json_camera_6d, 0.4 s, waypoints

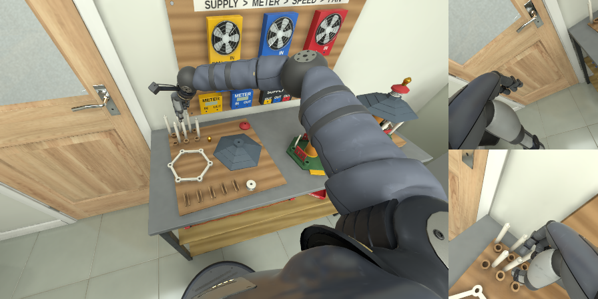R -188 -138 689, -13 70 70, -45 -67 59, 14, tips 15 26 124, 15 67 125, 6 43 74, -10 41 66, -22 39 60. L -462 96 295, 0 65 76, 41 69 -59, 96, tips 15 12 123, 21 -106 124, 4 -106 125, -13 -107 122, -28 -104 102. Base. Camera 599, 0 -65 -76
{"right": {"position": [-0.188, -0.138, 0.689], "rotation": [-0.887, 0.237, -0.398, -0.445, -0.669, 0.595], "gripper": 0.014, "thumb": [0.015, 0.026, 0.124], "index": [0.015, 0.067, 0.125], "middle": [0.006, 0.043, 0.074], "ring": [-0.010, 0.041, 0.066], "little": [-0.022, 0.039, 0.060]}, "left": {"position": [-0.462, 0.096, 0.295], "rotation": [0.911, -0.312, 0.269, 0.412, 0.691, -0.595], "gripper": 0.096, "thumb": [0.015, 0.012, 0.123], "index": [0.021, -0.106, 0.124], "middle": [0.004, -0.106, 0.125], "ring": [-0.013, -0.107, 0.122], "little": [-0.028, -0.104, 0.102]}, "base": [0.000, 0.000, 0.000]}

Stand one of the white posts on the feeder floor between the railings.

{"right": {"position": [-0.215, -0.134, 0.699], "rotation": [-0.875, 0.258, -0.410, -0.469, -0.665, 0.581], "gripper": 0.014, "thumb": [0.015, 0.026, 0.124], "index": [0.015, 0.067, 0.125], "middle": [0.006, 0.043, 0.075], "ring": [-0.010, 0.041, 0.066], "little": [-0.021, 0.040, 0.059]}, "left": {"position": [-0.462, 0.096, 0.295], "rotation": [0.911, -0.312, 0.269, 0.411, 0.691, -0.594], "gripper": 0.096, "thumb": [0.015, 0.012, 0.123], "index": [0.021, -0.106, 0.124], "middle": [0.004, -0.106, 0.125], "ring": [-0.013, -0.107, 0.122], "little": [-0.028, -0.104, 0.102]}, "base": [0.000, 0.000, 0.000]}
